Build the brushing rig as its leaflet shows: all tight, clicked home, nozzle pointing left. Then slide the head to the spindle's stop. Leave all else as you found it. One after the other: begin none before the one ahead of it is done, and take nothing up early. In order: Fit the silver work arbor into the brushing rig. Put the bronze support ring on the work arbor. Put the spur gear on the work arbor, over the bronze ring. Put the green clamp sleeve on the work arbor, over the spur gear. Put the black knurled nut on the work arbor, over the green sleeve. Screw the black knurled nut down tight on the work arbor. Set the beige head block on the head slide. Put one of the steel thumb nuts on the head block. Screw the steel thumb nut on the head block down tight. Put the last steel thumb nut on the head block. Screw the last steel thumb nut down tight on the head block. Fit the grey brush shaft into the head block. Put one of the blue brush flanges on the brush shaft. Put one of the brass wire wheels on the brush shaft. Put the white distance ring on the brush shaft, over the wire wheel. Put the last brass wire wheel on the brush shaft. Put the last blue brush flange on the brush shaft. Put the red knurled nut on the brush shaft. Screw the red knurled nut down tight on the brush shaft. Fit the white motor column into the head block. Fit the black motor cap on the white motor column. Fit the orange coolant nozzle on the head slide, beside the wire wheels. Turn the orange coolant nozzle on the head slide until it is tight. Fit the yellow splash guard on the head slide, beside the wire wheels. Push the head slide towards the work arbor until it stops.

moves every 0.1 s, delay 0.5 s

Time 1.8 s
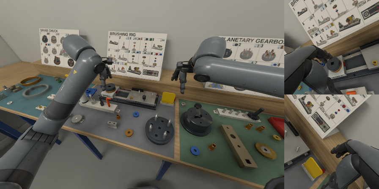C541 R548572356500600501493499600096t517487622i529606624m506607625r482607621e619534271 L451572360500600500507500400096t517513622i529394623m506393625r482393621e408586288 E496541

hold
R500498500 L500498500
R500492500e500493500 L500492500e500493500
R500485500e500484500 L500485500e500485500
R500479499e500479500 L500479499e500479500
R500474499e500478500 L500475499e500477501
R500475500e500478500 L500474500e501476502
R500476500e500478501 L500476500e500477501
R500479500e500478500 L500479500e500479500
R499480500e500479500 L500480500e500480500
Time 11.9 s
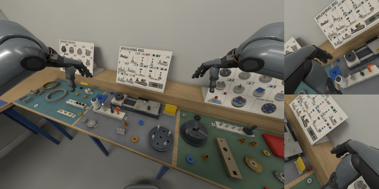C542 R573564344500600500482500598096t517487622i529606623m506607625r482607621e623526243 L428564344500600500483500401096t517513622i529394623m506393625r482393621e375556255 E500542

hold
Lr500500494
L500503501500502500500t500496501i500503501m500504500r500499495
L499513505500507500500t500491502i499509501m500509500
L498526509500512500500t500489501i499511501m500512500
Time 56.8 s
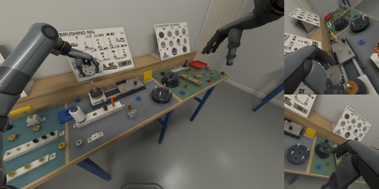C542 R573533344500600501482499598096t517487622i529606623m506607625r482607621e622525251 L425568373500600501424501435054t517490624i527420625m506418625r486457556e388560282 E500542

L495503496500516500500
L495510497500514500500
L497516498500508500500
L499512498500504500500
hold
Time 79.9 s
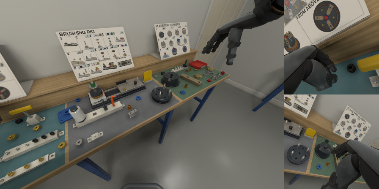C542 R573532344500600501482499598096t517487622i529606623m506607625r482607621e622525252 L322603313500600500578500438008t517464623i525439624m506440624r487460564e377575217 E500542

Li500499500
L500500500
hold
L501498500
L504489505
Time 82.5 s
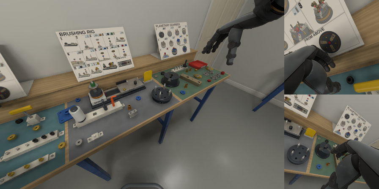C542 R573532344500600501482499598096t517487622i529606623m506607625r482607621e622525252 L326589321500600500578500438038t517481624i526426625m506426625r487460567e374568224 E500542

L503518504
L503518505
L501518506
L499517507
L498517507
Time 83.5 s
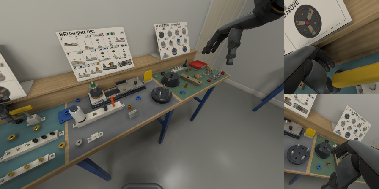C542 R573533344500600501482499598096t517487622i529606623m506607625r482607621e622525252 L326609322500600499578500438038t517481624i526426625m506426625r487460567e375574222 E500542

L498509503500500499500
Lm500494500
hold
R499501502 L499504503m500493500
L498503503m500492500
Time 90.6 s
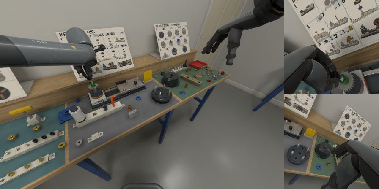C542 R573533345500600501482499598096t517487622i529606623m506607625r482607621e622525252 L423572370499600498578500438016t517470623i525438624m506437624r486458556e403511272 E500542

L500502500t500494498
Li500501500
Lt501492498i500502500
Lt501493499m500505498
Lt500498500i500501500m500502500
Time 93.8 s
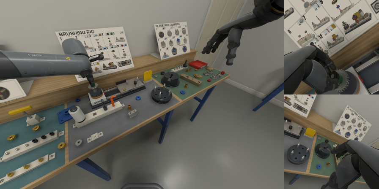C542 R573533344500600501482499598096t517487622i529606623m506607625r482607621e621525252 L423579371500600499549500413021t517472624i525435624m506435625r487460567e396515267 E500542

L501500500500540500500t501494499m500504499
L501500500500536499500t501492498i500503500r500499498
L501500501500523499500t501491498m500505499r500499498
Lt500490497i500504499m500505498r500499497
Lt500491498
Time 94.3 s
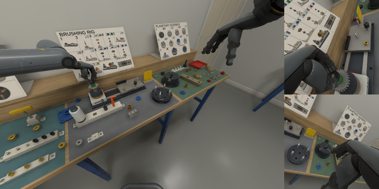C542 R573533344500600501482499598096t517487622i529606623m506607625r482607621e622525252 L423579370500600500467499405017t517471623i525437624m506437624r487460564e390518263 E500542

Lt500494498i500502499m500504498r500499497
Lt500495499i500501500m500503499r500499499
Lt500496499
L501501500r500501502
hold
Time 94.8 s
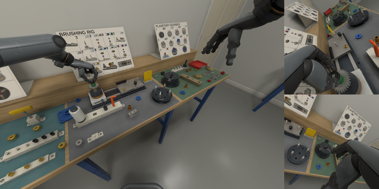C542 R573533344500600501482499598096t517487622i529606623m506607625r482607621e622525252 L423579371500600501426500433016t517470623i525438625m506437625r487459560e393521269 E500542

Lt500496499
Lm500502499r500500501
Li500500499r500500501
Lt500497500
Lt500498500i500500501m500501500
Lt500500499i500500501m500500501r500500499e504495501
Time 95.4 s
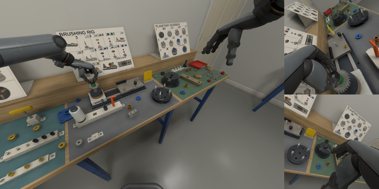C542 R573533344500600501482499598096t517487622i529606623m506607625r482607621e622525252 L423579371500600500426500432017t517471623i525438625m506437625r487459560e393521269 E500542

Lt500501499i500499500m500499500
L500501501500499500500t500502500i500498500m500498500
L500501501t500502500i500497500m500497500
Lt500503500i500496500m500496500
Lt500509500i501491500m500490500r500501503
Lt500512500i501490500m500489500r500501505
Lt500507500i501492500m500492500r500501505
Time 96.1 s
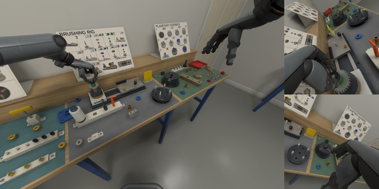C542 R573533344500600501482499598096t517487622i529606623m506607625r482607621e622525252 L423579371500600500426500432019t517472623i525437625m506437625r487459560e394520269 E500542

Lt500501500r500500504
hold
hold
hold
hold
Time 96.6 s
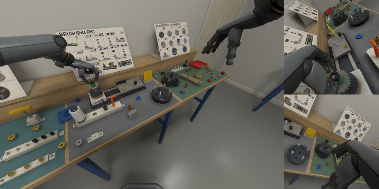C542 R573533344500600501482499598096t517487622i529606623m506607625r482607621e622525252 L423579371500600500427500432037t516481623i526428625m506427625r487460562e394520269 E500542

hold
L499485498
L499473497499499498500t500498500
L498476497496491493500t500499500i500501500m500501500
L497488497492482487500
L496494498491477483500
L496496497490475482500
L496497496490475482500
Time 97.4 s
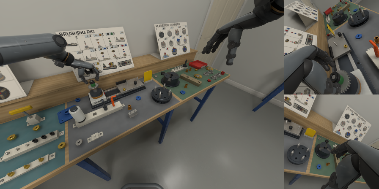C542 R573533344500600501482499598096t517487622i529606623m506607625r482607621e622525252 L423579370500600500427500432042t517483623i526424625m506424625r487460566e394519269 E500542

L496496495490476482500
L496497494490475482500
L496498494491475482500
L496498494491476482500
L497497495491478483500
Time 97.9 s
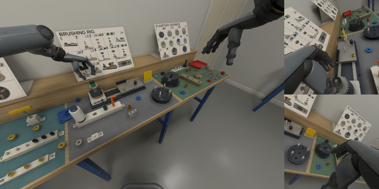C542 R573533344500600501482499598096t517487622i529606623m506607625r482607621e622525252 L423570369521597492449504414040t517481623i526425625m506425625r487460566e391519264 E500542

L498498496492482487500
L499499496495487491500
L499499498497493495500
hold
L500500500
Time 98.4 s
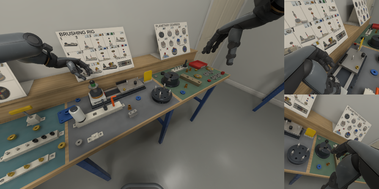C542 R573533344500600501482499598096t517487622i529606623m506607625r482607621e622525252 L422568366559581495497496400040t517481623i526425625m506425625r487460566e385520255 E500542

hold
hold
Lt500503501i500496501m500504498
Lt500513502i501487502m500517488
Lt500520501i502476501m500529469
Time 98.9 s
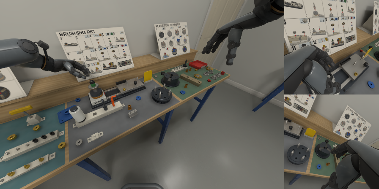C542 R573533344500600501482499598096t517487622i529606623m506607625r482607621e622525252 L421567365571571502516486402040t517481623i526425625m506425625r487460566e383522251 E500542

Lt500525498i502476498m500525460
Lt500519497i501487498m500513466
Li501493498m500503485
Lm500501494
Lm500500496
hold
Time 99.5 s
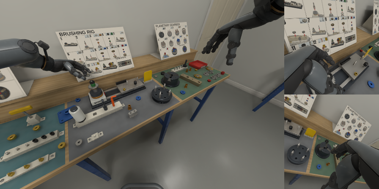C542 R573533344500600501482499598096t517487622i529606623m506607625r482607621e622525252 L421567365571571502516486402050t516493625i527411627m506443610r487460566e383522250 E500542

Lt501492501i500503501
Lt500487501i499509501
Lt500484501i499512501
Lt500487500i499511500
Lt500487500i499510499
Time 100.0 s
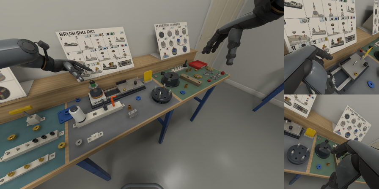C542 R573533344500600501482499598096t517487622i529606623m506607625r482607621e622525252 L421567365571571502516486402070t516512622i529395624m506457577r487460566e383522250 E500542

Lt500486500i499511500
Lt500492500i499512500
Lt500496500i499511500
Lt500499500i500505500
Li500504500
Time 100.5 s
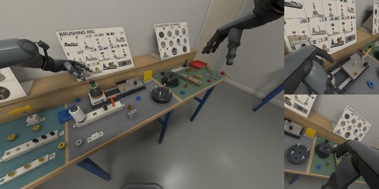C542 R573533344500600501482499598096t517487622i529606623m506607625r482607621e622525252 L421567365571571502516486402047t517496623i528408625m506456575r487460566e383522250 E500542

Lt500499500
Li500503500
Lt500494500i499507499m500500498r500500499
Lt500499500i500501500m500500499r500500501
Li500498500m500500501
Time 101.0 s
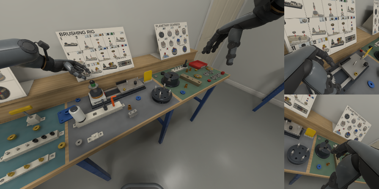C542 R573533344500600501482499598096t517487622i529606623m506607625r482607621e622525252 L421567365571571502516486402028t517484623i526423625m506456575r487460566e383522250 E500542

Lm500500501r500500501
hold
L500501501
L499508506
L498516511
L498519513
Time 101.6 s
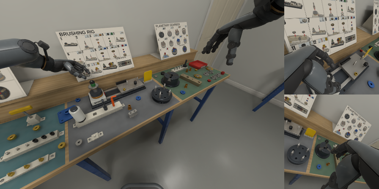C542 R573533344500600501482499598096t517487622i529606623m506607625r482607621e622525252 L421567365571571502516486402023t517481624i526428625m506456574r487460567e383522250 E500542

L498518511
L499515507
L499512502
L499511500
L500510500
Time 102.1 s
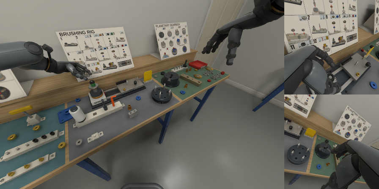C542 R573533344500600501482499598096t517487622i529606623m506607625r482607621e622525252 L421571368571571502516486402024t517482624i526426625m506456575r487460567e384521254 E500542

L500511500
L500511500
hold
hold
L500500500
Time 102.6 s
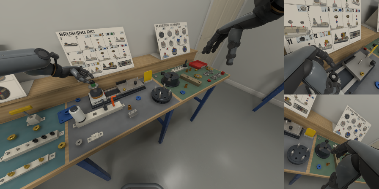C542 R573533344500600501482499598096t517487622i529606623m506607625r482607621e622525252 L420578370571571502516486402024t517482624i526426625m506456575r487460567e386522258 E500542

hold
L500500500t500497500i500503500
Lt500491500i499508500
L500500500501500500500t500488500i499512500
Lt500497500i500503500r500500499
Lt501493498i500506498m500500498r500500498
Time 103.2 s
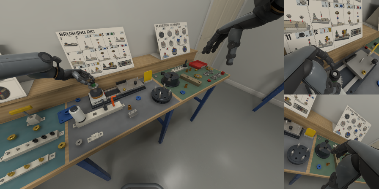C542 R573533344500600501482499598096t517487622i529606623m506607625r482607621e622525252 L420582370571571502516487402024t517482624i526426625m506456575r487460567e386522259 E500542

L500500500499500500500t501488497i499511496m500500497r500500497
Lt501485496i499514495m500500497r500500497
Li499514496m500500497r500500497
Lt502485496m500500497r500500497
Lm500500497r500500497
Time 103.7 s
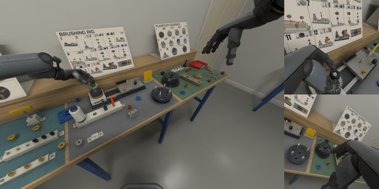C542 R573533344500600501482499598096t517487622i529606623m506607625r482607621e622525252 L420582370571571503516487402014t517475624i525433625m506456575r487460566e386522259 E500542

L500499500t504486497m500500497r500500497
L500496500
L500492500m500500497r500499497
L500490500
L500491500m500500497
